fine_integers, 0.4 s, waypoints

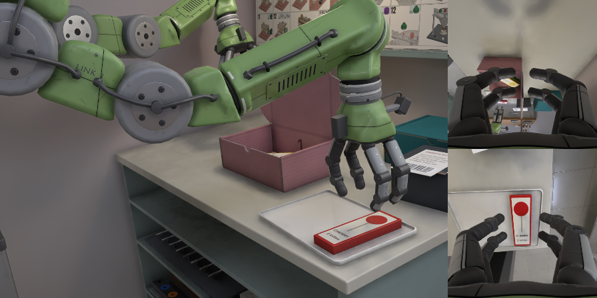R 442 -293 955, 4 0 -100, -10 -100 0, 58, tips 19 -37 146, 18 37 146, -18 37 146, -18 -37 146. L 612 256 1050, 0 -37 -93, 100 0 0, 20, tips 18 18 131, 18 -18 131, -18 -18 131, -18 18 131. Base. Camera -109 -805 1273, 49 82 -29, 84 -53 -12
44179,-29274,95455,31369,-1520,613,5766,1860,-3699,14614,1842,3667,14630,-1842,3696,14620,-1842,-3712,14646,61164,25647,104996,20128,20115,-3890,1966,1829,1779,13054,1842,-1786,13075,-1842,-1782,13055,-1842,1755,13070,0,0,0

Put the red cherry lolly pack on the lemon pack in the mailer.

42201,-28683,90680,31346,-1515,86,5799,1860,-3718,14617,1842,3696,14634,-1842,3723,14624,-1842,-3782,14650,61230,25696,105013,20127,20117,-3899,1992,1829,1783,12977,1842,-1812,13087,-1842,-1808,13068,-1842,1781,13083,-2,7,1
